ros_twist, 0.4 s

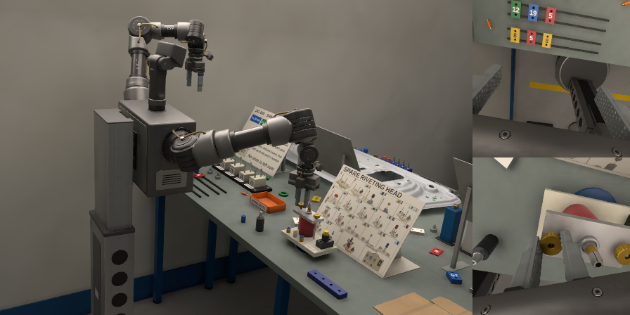R 538 -293 149, 0 0 -100, 48 -88 0, 23. L 389 419 462, 0 0 -100, 0 -100 0, 110. Base. Camera -649 -1840 961, 47 82 -32, 88 -47 7

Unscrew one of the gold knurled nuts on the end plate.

right_twist: {linear: {x: 0.001, y: 0.000, z: 0.001}, angular: {x: 0.01, y: 0.01, z: 1.97}}
right_gripper: {position: 0.018}
left_twist: {linear: {x: 0.000, y: 0.000, z: 0.000}, angular: {x: 0.00, y: 0.00, z: 0.00}}
left_gripper: {position: 0.110}
cmd_vel: {linear: {x: 0.000, y: 0.000}, angular: {z: 0.000}}
